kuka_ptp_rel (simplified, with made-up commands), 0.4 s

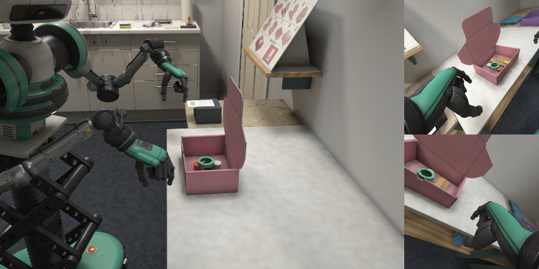R joints 25 53 -20 128 34 -78 38, 489 -223 894, 9 0 -100, 99 8 9, 32, tips 15 15 125, 15 79 125, 7 44 74, -10 40 66, -21 39 59. L joints 22 40 5 127 62 -88 21, 463 209 975, -1 -35 -94, -96 25 -8, 44, tips 15 -6 124, 15 -87 126, 6 -43 74, -10 -40 66, -22 -39 59. Torso joints 226. Base. Camera 683 -994 1415, -9 90 -43, 99 10 1

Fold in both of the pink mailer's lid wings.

R: PTP_REL {A1 0.02, A2 0.00, A3 -0.06, A4 0.44, A5 -0.21, A6 -0.32, A7 0.24}
R: GRIP(32.3)
L: PTP_REL {A1 -0.48, A2 0.05, A3 0.61, A4 0.28, A5 0.28, A6 0.01, A7 -0.16}
L: GRIP(44.4)
SET_base({forward 34.9, left -91.5, turn_left 8.33})
